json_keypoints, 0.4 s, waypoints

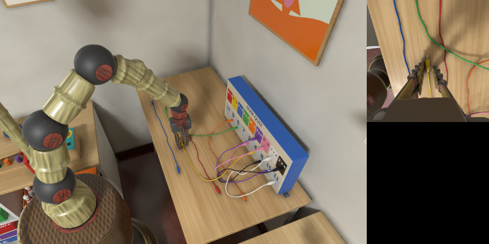R 560 122 25, 1 2 -100, 97 -24 1, 24. Camera 242 -584 989, 29 62 -72, 88 -48 -6
{"arm": {"points": [558.4, 118.8, 144.9, 538.5, 126.9, 24.8, 581.1, 116.4, 25.1]}}

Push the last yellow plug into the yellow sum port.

{"arm": {"points": [557.4, 118.9, 139.1, 549.9, 124.2, 19.0, 569.3, 119.4, 19.2]}}
